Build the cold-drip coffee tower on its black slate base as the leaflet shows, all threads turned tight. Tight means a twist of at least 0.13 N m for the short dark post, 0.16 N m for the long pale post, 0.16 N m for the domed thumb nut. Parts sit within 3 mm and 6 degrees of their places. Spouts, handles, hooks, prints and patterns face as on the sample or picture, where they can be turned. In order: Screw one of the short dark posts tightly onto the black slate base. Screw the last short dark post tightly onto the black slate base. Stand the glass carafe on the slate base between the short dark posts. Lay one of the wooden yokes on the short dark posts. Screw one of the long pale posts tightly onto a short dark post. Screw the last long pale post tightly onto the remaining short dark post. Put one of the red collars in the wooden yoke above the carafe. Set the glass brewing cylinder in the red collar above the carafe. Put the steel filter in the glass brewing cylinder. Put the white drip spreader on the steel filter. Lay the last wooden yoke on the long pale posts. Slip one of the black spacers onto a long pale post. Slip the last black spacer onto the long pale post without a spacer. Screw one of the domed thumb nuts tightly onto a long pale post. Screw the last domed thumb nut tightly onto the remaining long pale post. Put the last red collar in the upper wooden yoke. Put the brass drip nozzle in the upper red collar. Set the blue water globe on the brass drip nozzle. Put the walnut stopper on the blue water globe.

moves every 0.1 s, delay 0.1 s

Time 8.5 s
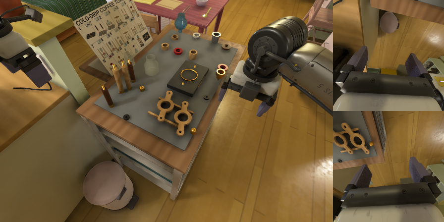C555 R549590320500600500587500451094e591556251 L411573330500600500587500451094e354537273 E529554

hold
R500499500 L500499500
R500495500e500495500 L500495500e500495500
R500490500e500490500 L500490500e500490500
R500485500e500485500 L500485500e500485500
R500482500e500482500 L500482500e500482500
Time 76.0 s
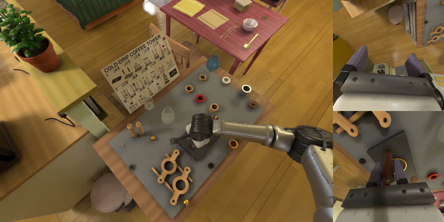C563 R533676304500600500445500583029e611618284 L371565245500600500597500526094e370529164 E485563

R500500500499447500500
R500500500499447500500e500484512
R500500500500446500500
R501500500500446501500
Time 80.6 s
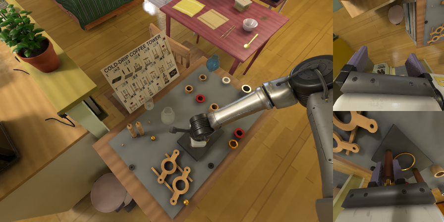C563 R533676304500600500497500600023e593576310 L371565245500600500597500526094e370529164 E485563

R500500500500553500500e511513494
R500500500500553500500
R500500500500553500500
R500500500500553500500
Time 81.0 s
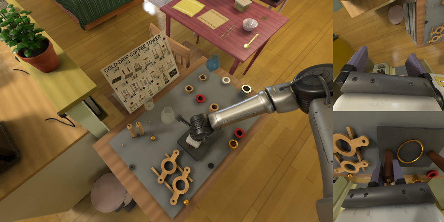C563 R533676304500600500563500578023e598581308 L371565245500600500597500526094e370529164 E485563

R500500500500554500500
R500500500500554500500
R500500500500554500500e507512493
R499500500500554500500
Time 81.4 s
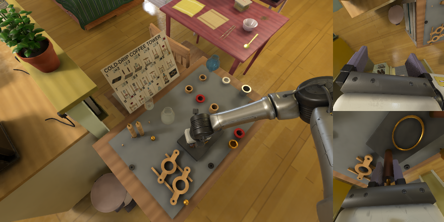C563 R533676304500600500599500510023e603588304 L371565245500600500597500526094e370529164 E485563

R499500500500554500500
R499500500500553500500
R499500500500553500500
R499500500500554500500e505511493
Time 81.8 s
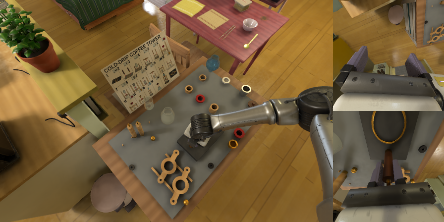C563 R533677304500600500577500436023e606594301 L371566245500600500597500526094e370529164 E485563

R499500500500554500500
R499500500500553500500
R499500500500554500500
R499500500500554500500e503512493
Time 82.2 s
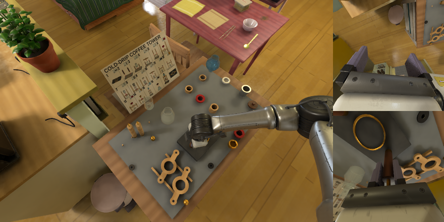C563 R533677304500600500509500400023e608599297 L371566245500600500597500526094e370529164 E485563

R499500500500553500500
R499500501500554500500
R499500501500554500500
R499500501500553500500
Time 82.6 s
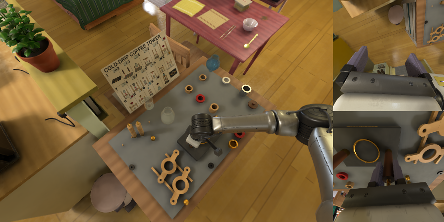C563 R533676304500600500435500424023e610604294 L371565245500600500597500526094e370529164 E485563

R499500501500554500500e501511492
R499500501500554500500
R499500501500554500500
R499500501500554500500
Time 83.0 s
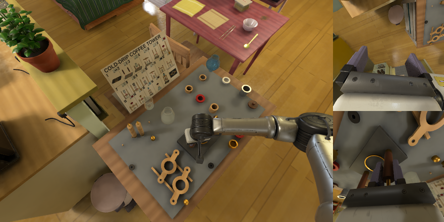C563 R533677304500600500400500493023e611610290 L371565245500600500597500526094e370529164 E485563

R499500501500553500500e500512491
R500500501500553500500
R500500501500554500500
R500500501500550500510
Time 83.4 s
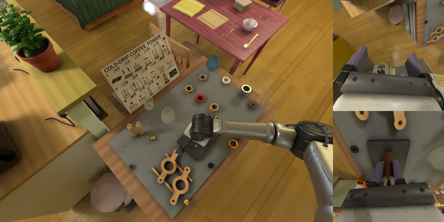C563 R533677304500600500425500566023e611615285 L371565245500600500597500526094e370529164 E485563

R500500501500532500506
hold
hold
R500500499500496500500
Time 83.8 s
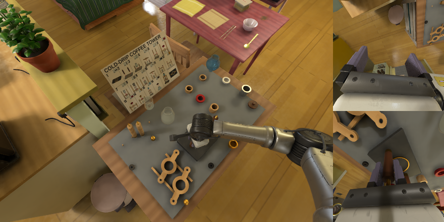C563 R533677304500600500465500594030e611619282 L371565245500600500597500526094e370529164 E485563

R500500499500478500500e500492507
R500500500500458500500
R500500501500448500500
R500500499500446500500
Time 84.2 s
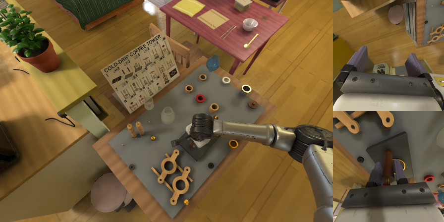C563 R533677304500600500437500578029e611616284 L371565246500600500597500526094e370529164 E485563

R500500500500446500500e499485512
R500500500500446500500
R500500500500447500500
R500500499500447500500
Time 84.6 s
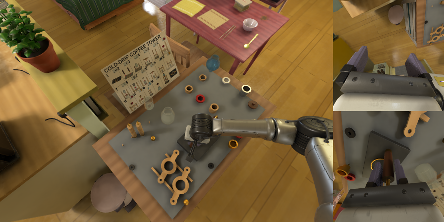C563 R533677304500600500400500510029e611611289 L371565246500600500597500526094e370529164 E485563

R500500500500446500500
R500500500500446500500e497485511
R500500500500446500500
R500499501500447500500
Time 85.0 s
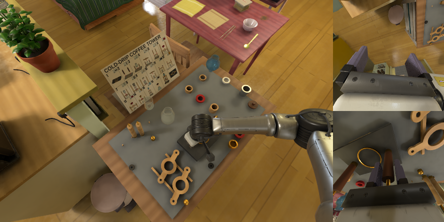C563 R533677304500600500423500436029e610605293 L371565245500600500597500526094e370529164 E485563

R500500500499447500500
R500500500500446500500
R500500500500446500500e495486510
R500500500500446500500
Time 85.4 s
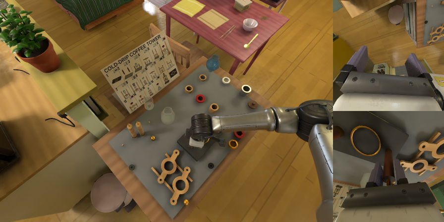C563 R533677304500600500492500400029e608600297 L371565245500600500597500526094e370529164 E485563

R500499500500446500500
R500499499500447500500
R500500500500447500500
R499500501500446500500e492485509
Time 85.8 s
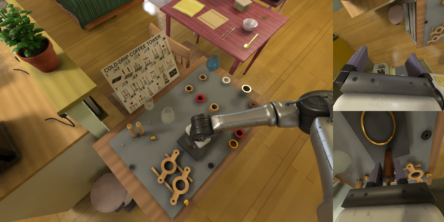C563 R533676304500600500565500424029e606595300 L371565245500600500597500526094e370529164 E485563

R500500500500446500500
R500499500500447500500
R501500499499447499500
R500500501500446500500
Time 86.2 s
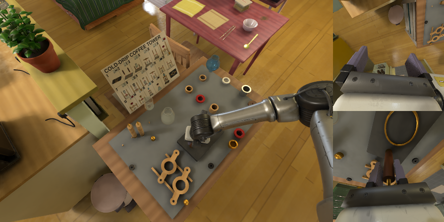C563 R533677304500600500600500493029e603589304 L371566245500600500597500526094e370529164 E485563

R499500501500446500500e490484509
R500500500500446500500
R500500500500447500500
R500500499500447500500
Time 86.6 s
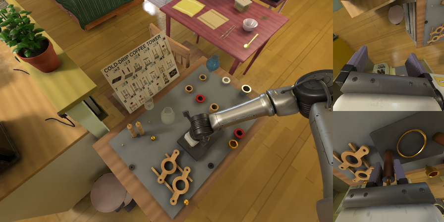C563 R533677304500600500575500567029e599583307 L371565246500600500597500526094e370529164 E485563

R500500500500446500500e485484508
R500499500500450500500
R500499500500469500500
R500500500500488500500
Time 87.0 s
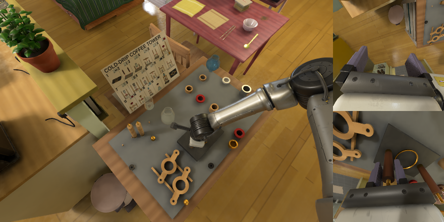C563 R533677304500600500507500600029e594576310 L371565245500600500597500526094e370529164 E485563

hold
R500500500500500499488
hold
R500500500
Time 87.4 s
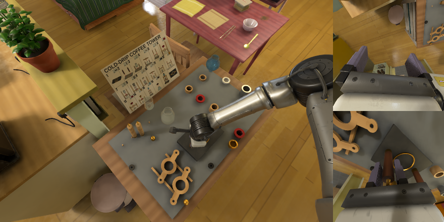C563 R533677304500600500496500600029e593575311 L371565245500600500597500526094e370529164 E485563

hold
hold
hold
R500500500500500500493
R500500500500500500504
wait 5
R500500500500522500500
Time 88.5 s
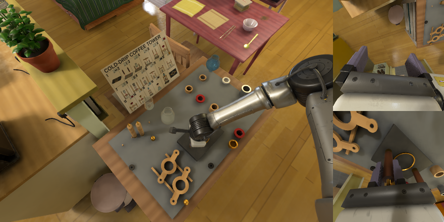C563 R533677304500600500496500600023e593575311 L371565245500600500597500526094e370529164 E485563

R500501500500544500500
R500501500500553501500
R500500500500554500500
R500500500500554500500e510514493
